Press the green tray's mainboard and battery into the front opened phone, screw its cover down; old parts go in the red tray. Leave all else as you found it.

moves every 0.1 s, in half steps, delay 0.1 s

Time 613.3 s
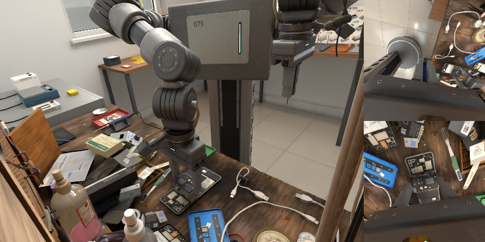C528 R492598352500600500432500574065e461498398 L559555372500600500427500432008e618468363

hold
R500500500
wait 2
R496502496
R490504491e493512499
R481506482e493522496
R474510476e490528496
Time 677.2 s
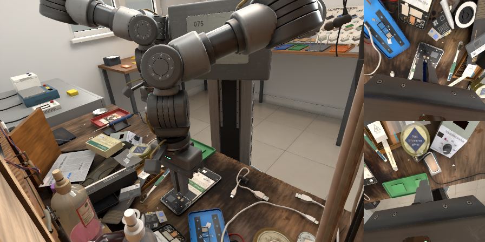C528 R474586409500600500432500574000e421488417 L489598345500600500412500547008e546509358

L500500500500382500500e499496501
L500498500500382500500e499496501
L500500500500380500500e500500500
L500500500500380500500e500500500
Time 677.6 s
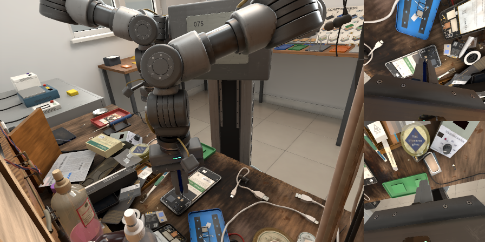C528 R474586409500600500432500574000e421488417 L489598345500600500406500466008e546509358

L500500500500382500500e500500500
L500500500500382500500e500500500
L500500500500382500500e499496501
L500500500500382500500e499496501
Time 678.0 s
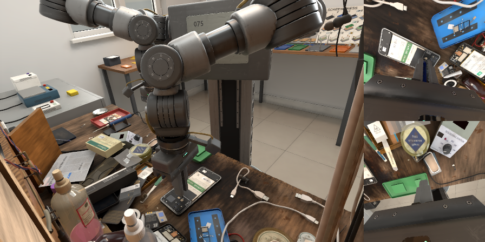C528 R474586409500600500432500574000e421488417 L489598345500600500453500412008e546509358

L500500500500380500500e500502500
L501500501500380500500e501504499
L500500500500382500500e500502500
L500500500500390500500e500500500
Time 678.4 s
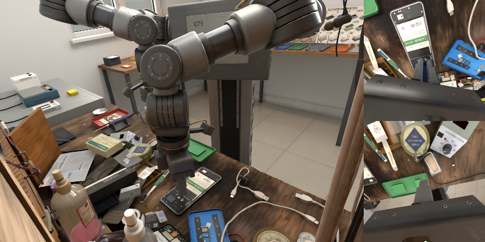C528 R474586409500600500432500574000e421488417 L489598345500600499545499411008e546509359

L500502500500428500500
L500504500
hold
hold
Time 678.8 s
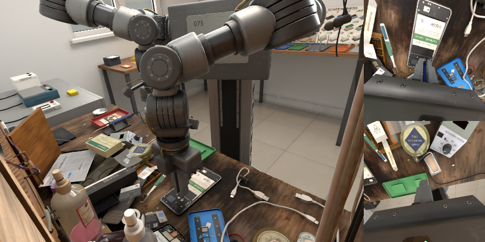C528 R474586409500600500432500574000e421488417 L489598345500600500571499430008e545509359

L500504500501508501500
L500504500501516501500
L500506500500522500500
L500506500500532500500
L500506500500566500500
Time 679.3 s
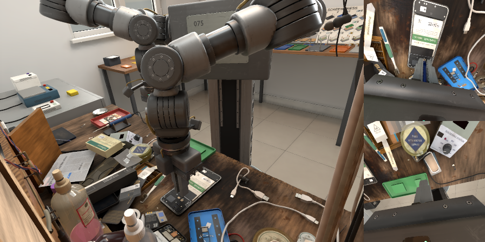C528 R474586409500600500432500574000e421488417 L489598345500600500563500422008e546509359

L500506500500602500500e492476509
L499506501500622500500
L499506501500626500500
L500506500500628500500
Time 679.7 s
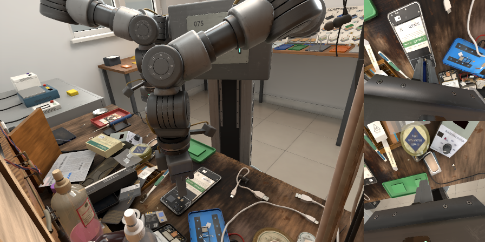C528 R474586409500600500432500574000e421488417 L489598345500600500498500400008e544503360

L501506501500628500500
L501506501499628501500e497492503
L501506501500628500500e500502500
L500506500500628500500e497506500
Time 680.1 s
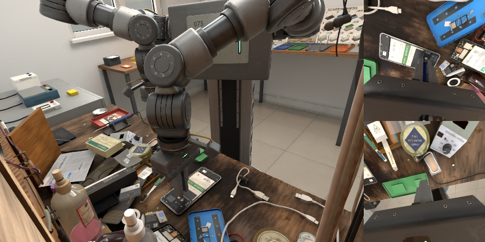C528 R474586409500600500432500574000e421488417 L489598345499600500421499439008e544500361

L500506500500628500500e497504500
L500506500500628500500e497504500
L500506503500628500500e500502500
L500506503500628500500e501506499
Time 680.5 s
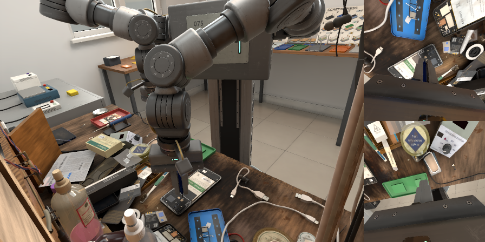C528 R474586409500600500432500574000e421488417 L489598345500600500401500512008e544500361

L501506501500628500500e499508499
L501506501500628500500e497504500
L501506501500628500500e497504500
L500506500500630500500e496502502
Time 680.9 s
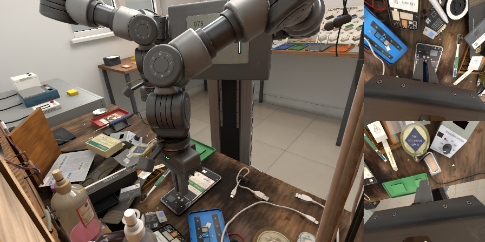C528 R474586409500600500432500574000e421488417 L489598345500600500456500590008e544500361

L500506500501628499500e500504500
L500506500501628499500e500504500
L501506501500628500500e499506499
L501506501500628500500e500500500
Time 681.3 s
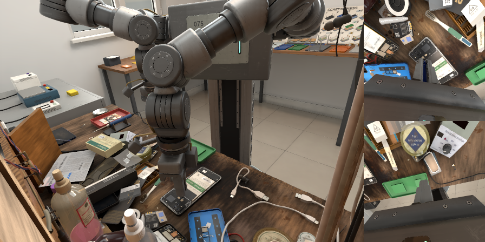C528 R474586409500600500432500574000e421488417 L489598345500600500533500594008e543501362

L501506501500618500500e499498501
L501506501501578499500
L501506501501534499500
hold
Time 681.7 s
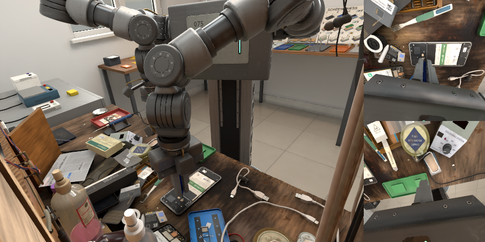C528 R474586409500600500432500574000e421488417 L489598345500600500589500546008e543500362

hold
L501498501
L501492501500494500500
L499492501500456500500
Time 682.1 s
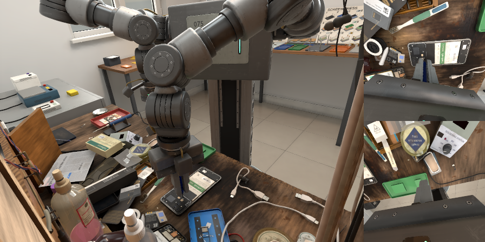C528 R474586409500600500432500574000e421488417 L489598345500600500590500544008e543499362

L497494503500412500500
L497498503500388500500
L497500503500382500500
L497500503500384500500
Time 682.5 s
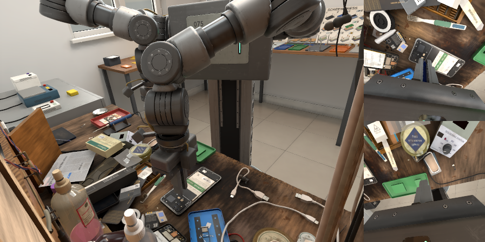C528 R474586409500600500432500574000e421488417 L489597346500600500548500587008e544502361

L497500503500382500500
L497500503500382500500e501520496
L497500503500382500500e496504502
L497500503500382500500
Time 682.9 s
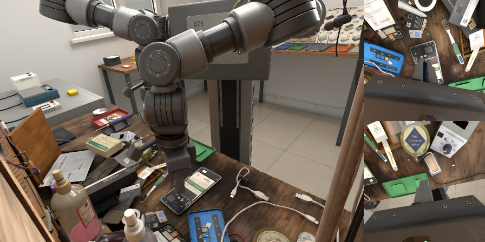C528 R474586409500600500432500574000e421488417 L488597346500600500457500590008e545508359

L496500504500384500500e499498501
L499500504500382500500e499496501
L497498503500384500500e494500503
L497500503500382500500e496506502
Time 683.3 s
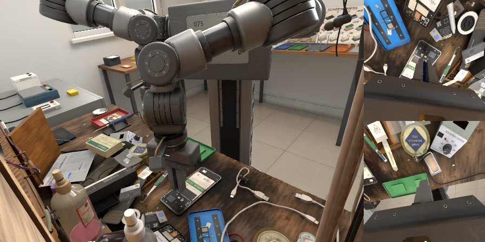C528 R474586409500600500432500574000e421488417 L488597347500600500408500539008e545507359

L497500503500382500500e494500503
L497500503500382500500e499496501
L497500503500382500500e499498501
L497500503500382500500e499500501
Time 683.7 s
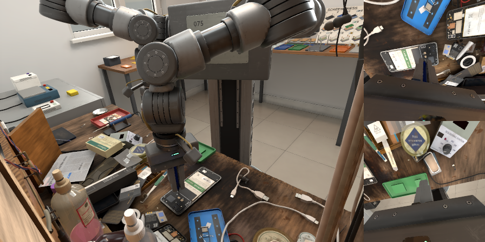C528 R474586409500600500432500574000e421488417 L487597348500600500414500448008e544508360

L497498503500382500500e499498501
L497500503500382500500e499498501
L497500503500382500500e499498501
L497500503500382500500e494502503
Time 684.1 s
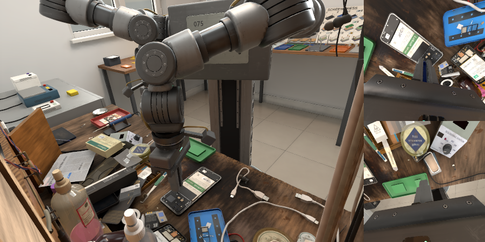C528 R474586409500600500432500574000e421488417 L486597348500600499471499404008e544508360

L497500503500382500500e500504500
L497500503501382501500e500502500
L497500503501390501500
L499498501500428500500e496506502
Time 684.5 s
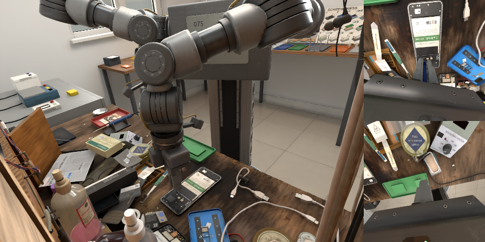C528 R474586409500600500432500574000e421488417 L486597349500600500551500414008e543508360

hold
L500498500500496500500
hold
hold
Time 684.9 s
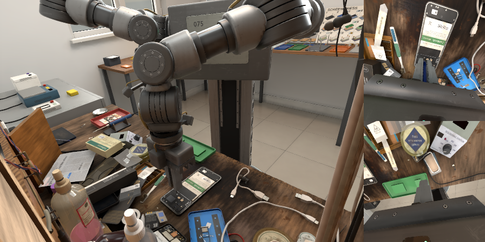C528 R474586409500600500432500574000e421488417 L486597349500600500569500428008e543509360

L501500501500500500500
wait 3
L500502500
L500506500
L500508500
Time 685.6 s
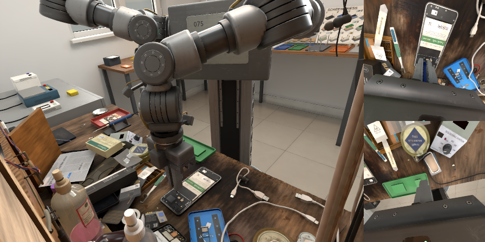C528 R474586409500600500432500574000e421488417 L486597349500600500569500428008e543509360

L500506500
hold
hold
L500504500500506500500
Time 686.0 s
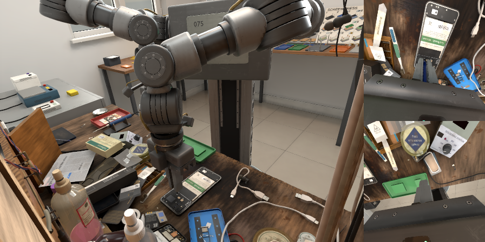C528 R474586409500600500432500574000e421488417 L486598349500600500569500428008e543510360

L500504500500514500500
L500504500500522500500
L500504500500530500500
L500504500500560500500
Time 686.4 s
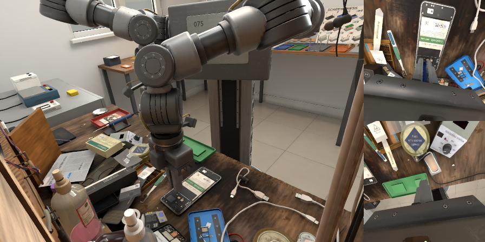C528 R474586409500600500432500574000e421488417 L486598349500600500558500419008e543509360

L500504500500590500500e493478507
L500504500500606500500
L499504501500610500500
L499504501500614500500
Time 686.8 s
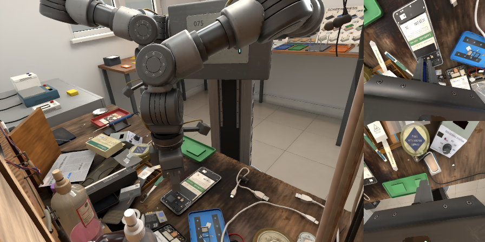C528 R474586409500600500432500574000e421488417 L486598349500600500503500400008e542505361

L500504500500614500500
L500504500500612500500e493488507
L500504500500612500500e497496503
L500504500500610500500e499500501
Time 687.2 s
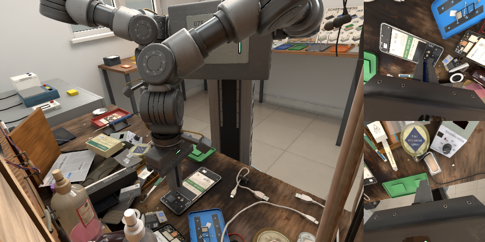C528 R474586409500600500432500574000e421488417 L486598349500600500424500436008e541501363

L500504500500612500500e499500501
L500504500500614500500e499500501
L500504500500606500500e501504499
L500504500500568500500
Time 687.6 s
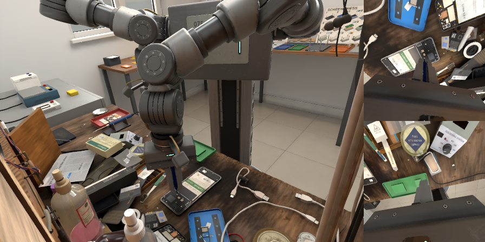C528 R474586409500600500432500574000e421488417 L486598349500600500400500499008e541501363

hold
hold
hold
L500504500500548500500e501504499
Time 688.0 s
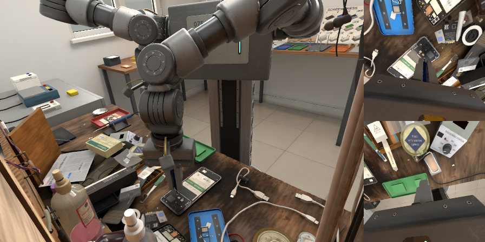C528 R474586409500600500432500574000e421488417 L486598349500600500402500519008e541501363

L500504500500594500500e501504499
L500504500500616500500e500500500
L500504500500618500500e500500500
L499504501500620500500e500502500
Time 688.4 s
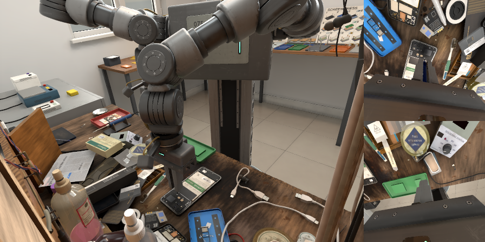C528 R474586409500600500432500574000e421488417 L486598349500600500432500573008e541501363

L499504501500620500500e501506499
L500504500500618500500e497504500
L500504500501620501500e501500499
L500504500500620500500e500500500
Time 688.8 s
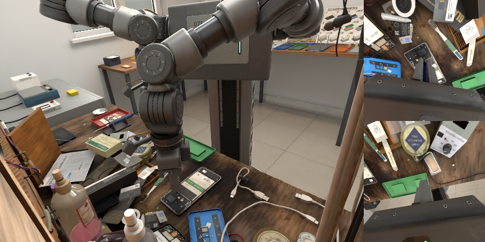C528 R474586409500600500432500574000e421488417 L486598349500600500509500600008e540501364

L500504500500620500500e497504500
L500504500501618499500e497506500
L500504500501612499500
L500504500500572500500
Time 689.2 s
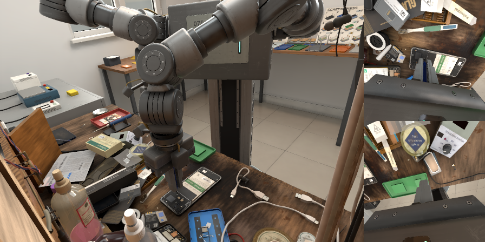C528 R474586409500600500432500574000e421488417 L486598349501600500585500552008e540500364

hold
hold
hold
L500504500500500500500
hold
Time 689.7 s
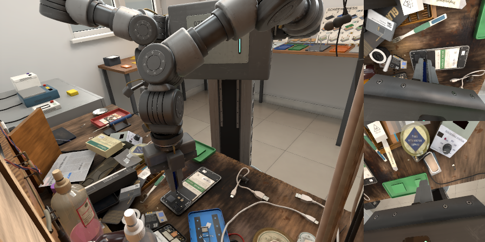C528 R474586409500600500432500574000e421488417 L486598349500600500591500540008e540499364

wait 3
L500502500
L500498500500492500500
L500498500500452500500
L500498500500410500500
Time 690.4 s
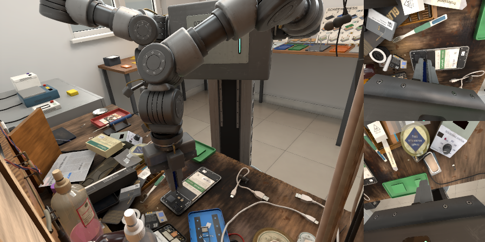C528 R474586409500600500432500574000e421488417 L486598349500600500589500545008e540499364

L500500500500388500500
L501500501500384500500
L500500500500380500500
L500500500500380500500
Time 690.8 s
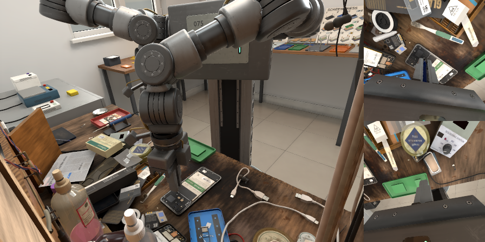C528 R474586409500600500432500574000e421488417 L486598349500600500531500595008e541504362

L500500500500384500500e507520493
L500500500500382500500e503508497
L500500500500382500500e500500500
L499500501500382500500e500500500
